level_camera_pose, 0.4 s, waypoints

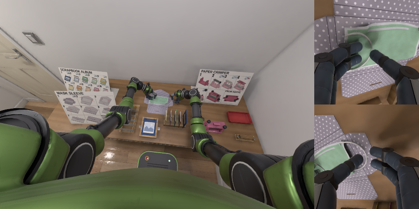R 154 818 518, -28 94 20, 82 34 -47, 10, tips 0 -14 145, 12 14 147, -12 13 147. L -39 829 547, 37 93 -5, 92 -37 -12, 12, tips 0 14 145, 12 -15 147, -12 -15 147. Base. Head 6 60. Camera 861, 0 87 50, 100 0 0
R538704380472594520582534453010t500500500i500500500m500500500 L490707387537593495592463488012t500500500i500500500m500500500 B500500500 E500500

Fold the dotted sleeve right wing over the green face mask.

R541709379473591531568540439011 L496707381537593497593463494011i500501500m500501500
